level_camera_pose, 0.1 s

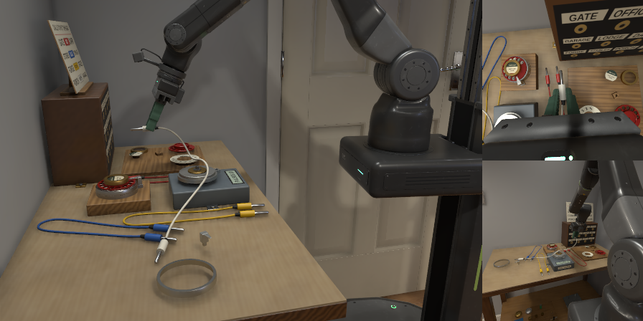R -227 224 1024, -41 91 -11, -25 1 97, 13. Base. Camera 363, 0 30 95, 100 1 0
R443556506459591489475501597013 B500500500

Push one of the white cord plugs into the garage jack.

R436560513459591489476500597000
